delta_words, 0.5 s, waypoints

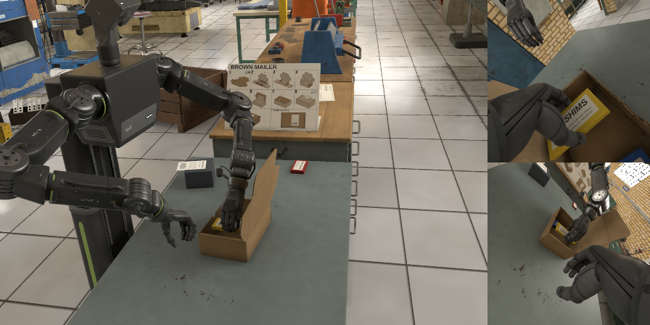R -219 728 1073, 13 99 -11, 61 0 79, 25, tips 12 20 105, 18 58 105, 3 58 105, -11 58 102, -23 60 92. L -94 820 1282, 0 100 0, 35 0 94, 50, tips 13 -5 104, 17 -68 105, 3 -68 105, -11 -67 102, -23 -64 91. Base. Camera 900, -3 43 90, 100 6 0

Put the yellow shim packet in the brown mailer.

R right 0 close 1t500500500i500500500m500501499r500500500l500499500 L down 61 away 1 tipaway 0 close 15t501477497i500512498m500507499r500503500l500500500 B500500500
